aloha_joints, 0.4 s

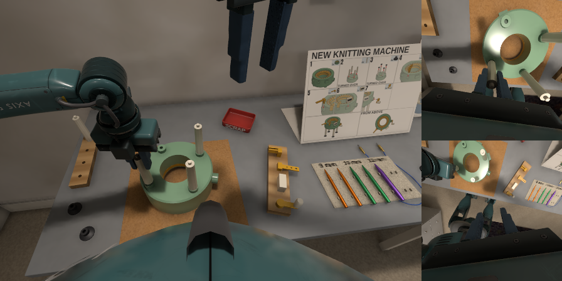R joints 132 24 -95 102 -49 96 44, 341 -53 423, -2 -2 -100, 56 -83 1, 38. L joints 86 47 -90 123 -95 89 -106, 372 156 168, 2 0 -100, -2 -100 0, 19. Torso joints 408. Base. Head 0 49. Camera 107 0 550, 66 0 -75, 0 -100 0
[1.496, 0.821, -1.570, 2.144, -1.664, 1.549, -1.842, 0.17, 2.309, 0.419, -1.658, 1.778, -0.851, 1.673, 0.769, 0.34, 0.408, 0.000, 0.000, 0.000, -0.001, 0.854]

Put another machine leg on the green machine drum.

[1.503, 0.827, -1.587, 2.131, -1.637, 1.530, -2.794, 0.09, 2.307, 0.419, -1.660, 1.782, -0.854, 1.669, 0.771, 0.34, 0.410, 0.000, 0.000, 0.000, -0.001, 0.853]
